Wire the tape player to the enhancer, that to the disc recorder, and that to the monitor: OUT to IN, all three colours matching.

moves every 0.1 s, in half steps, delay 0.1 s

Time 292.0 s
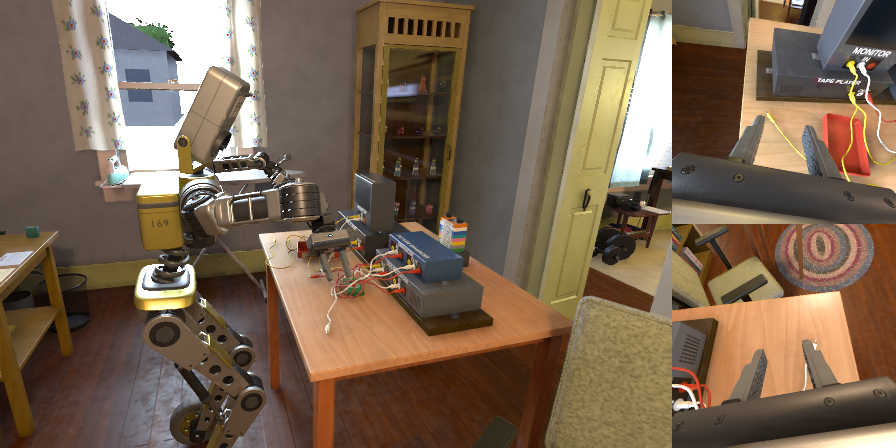C518 R503618495528571435408500461045e481556463 L466601670576564505507500400047e353576672

R470580465500532500500
R478564476500524500500
R484542483500516500500
R491520491
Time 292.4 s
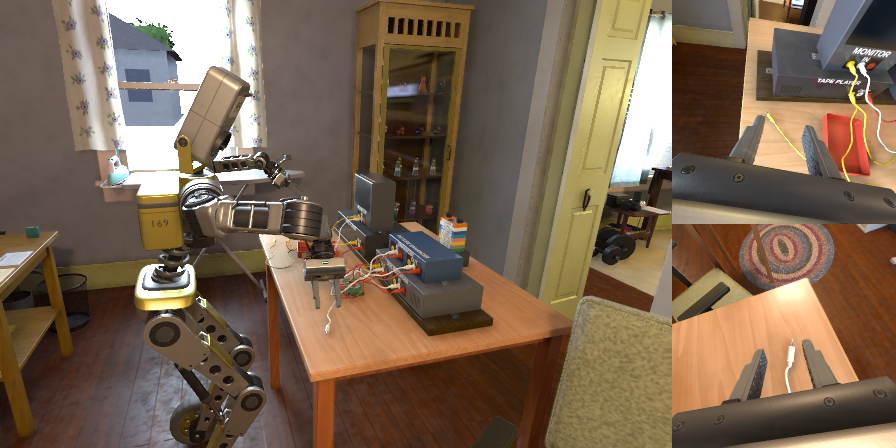C518 R496634487511571430401500484045e481565461 L467601670576564505507500400047e353576672

hold
hold
hold
R506514497502498502482e500498500
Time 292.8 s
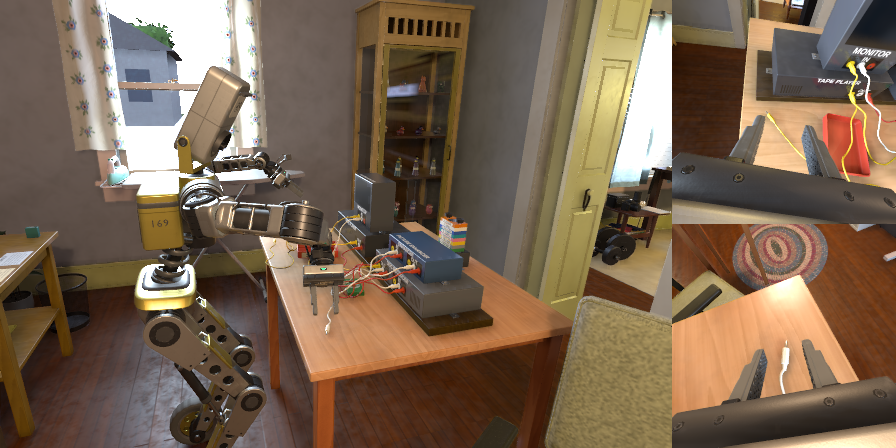C518 R495637486509570430401500487045e481566460 L467601670576564505507500400047e353576672

R508528495504498502500
R508536495504498502500
R506536495
R504532496502498500500
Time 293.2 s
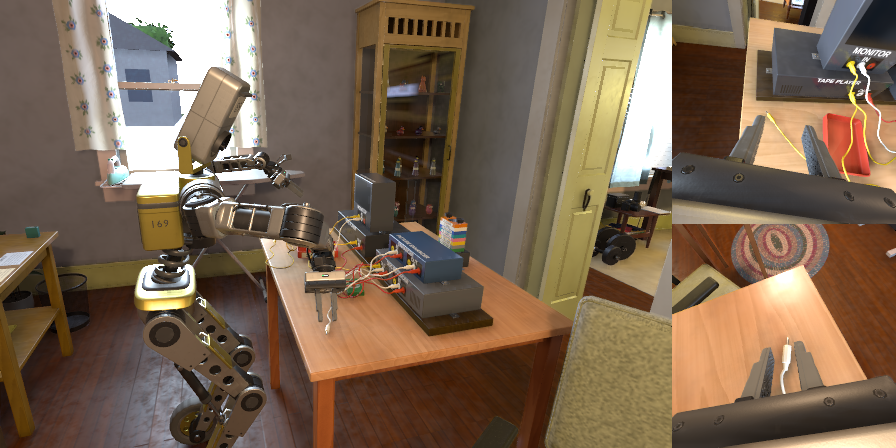C518 R496643485509572432401499486027e482567460 L467601670576564505507500400047e353576672

R502524498
R500514500
hold
hold
